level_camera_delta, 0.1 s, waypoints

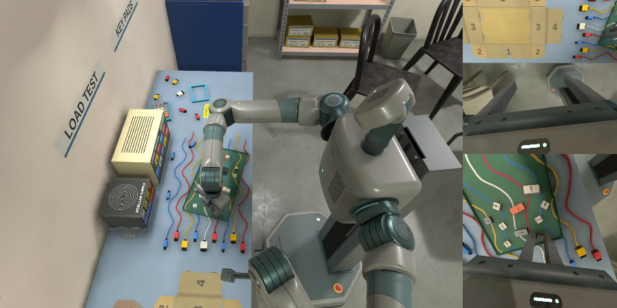R -80 1098 502, 0 100 0, 76 0 -66, 22. L 68 846 146, 0 100 0, -10 0 100, 128. Base. Camera 1119, -1 81 58, 100 1 0

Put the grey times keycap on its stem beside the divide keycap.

R500500500500500500491 L500500500500500500500 B501500500
